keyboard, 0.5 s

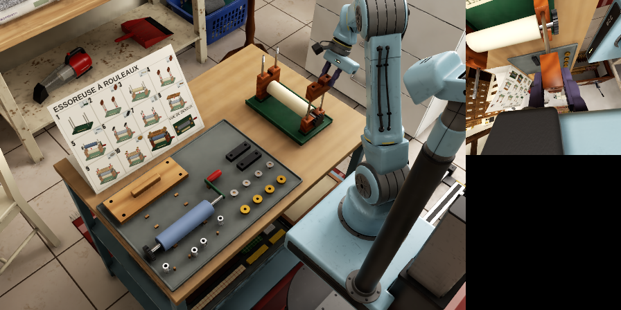R 284 959 1074, -37 87 -33, 67 0 -74, 25. Base. Camera 1168, 0 78 62, 100 0 0

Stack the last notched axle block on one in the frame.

> f74 x25
